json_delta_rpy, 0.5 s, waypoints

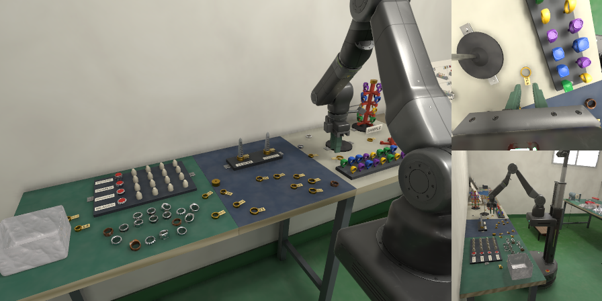R 573 -160 853, -2 -9 -100, -99 17 0, 24. Base. Camera -235 500 1358, 86 -23 -47, -27 -96 -3

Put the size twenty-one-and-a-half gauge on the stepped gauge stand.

{"arm": {"position": {"x": -1.3, "y": -0.9, "z": -38.9}, "rotation": {"roll": 0.3, "pitch": -0.3, "yaw": 3.5}}, "base": {"forward": 0.0, "left": 0.2, "turn_left": 0.0}}
